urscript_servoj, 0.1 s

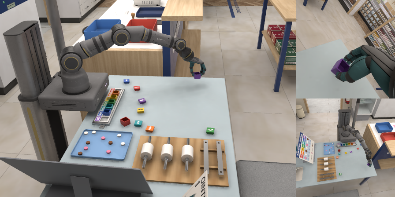R joints -21 62 4 51 -15 30 17, 662 254 915, 0 0 -100, 96 27 0, 29, tips 13 19 104, 17 60 105, 3 61 105. Torso joints 582. Base. Camera 654 -1293 1682, -15 85 -51, 99 15 -5
servoj([-0.3635, 1.0889, 0.0762, 0.8921, -0.2604, 0.5256, 0.2913])
rq_move(163)
set_thumb([0.013, 0.019, 0.104])
set_index([0.017, 0.060, 0.105])
set_middle([0.003, 0.061, 0.105])
set_torso([0.582])
set_base([0.000, 0.000, 0.0000])

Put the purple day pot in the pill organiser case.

servoj([-0.3772, 0.8169, -0.0094, 1.3062, -0.2740, 0.3973, 0.4006])
rq_move(210)
set_thumb([0.014, 0.035, 0.100])
set_index([0.017, 0.050, 0.103])
set_middle([0.003, 0.056, 0.104])
